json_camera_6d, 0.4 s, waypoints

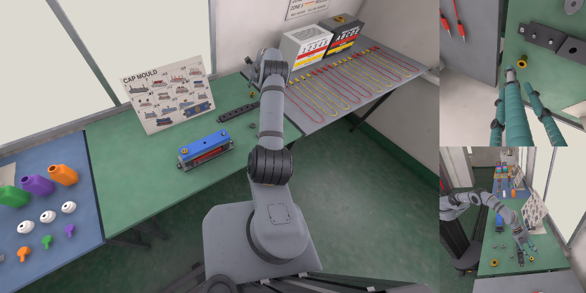R 207 -372 1046, 4 1 100, -6 100 -1, 51. Base. Head -8 57. Camera 778, 0 -55 -84
{"arm": {"position": [0.207, -0.372, 1.046], "rotation": [0.998, 0.057, -0.038, -0.057, 0.998, -0.005], "gripper": 0.051}, "base": [0.000, 0.000, 0.000], "head": [-0.133, 0.992]}

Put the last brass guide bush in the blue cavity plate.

{"arm": {"position": [0.207, -0.355, 1.073], "rotation": [0.998, 0.057, -0.038, -0.057, 0.998, -0.004], "gripper": 0.051}, "base": [0.000, 0.000, 0.000], "head": [-0.134, 0.992]}
